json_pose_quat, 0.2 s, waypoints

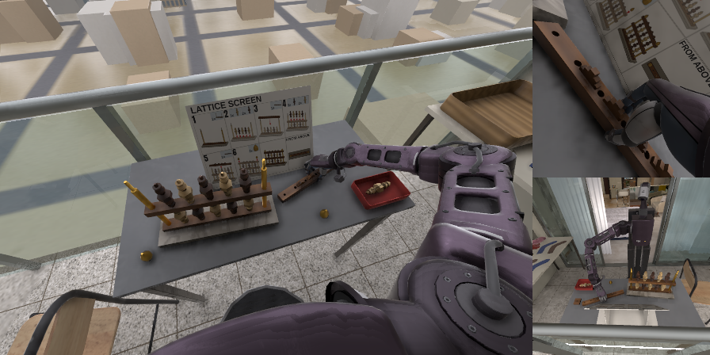R 502 -312 16, 0 0 -100, 79 62 0, 33, tips 13 20 106, 17 61 107, 4 69 105, -11 53 104, -23 62 92. Base. Head -15 54. Camera 121 -21 623, 56 -15 -81, -25 -97 0
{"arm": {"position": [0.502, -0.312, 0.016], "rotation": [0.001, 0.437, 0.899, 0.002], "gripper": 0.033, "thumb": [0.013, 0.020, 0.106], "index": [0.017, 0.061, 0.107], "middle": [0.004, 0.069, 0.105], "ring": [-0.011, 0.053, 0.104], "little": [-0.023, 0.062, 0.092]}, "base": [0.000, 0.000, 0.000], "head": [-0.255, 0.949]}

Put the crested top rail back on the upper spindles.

{"arm": {"position": [0.502, -0.311, 0.015], "rotation": [0.000, 0.438, 0.899, 0.002], "gripper": 0.018, "thumb": [0.014, 0.055, 0.092], "index": [0.017, 0.046, 0.104], "ring": [-0.010, 0.042, 0.100], "little": [-0.023, 0.062, 0.091]}}
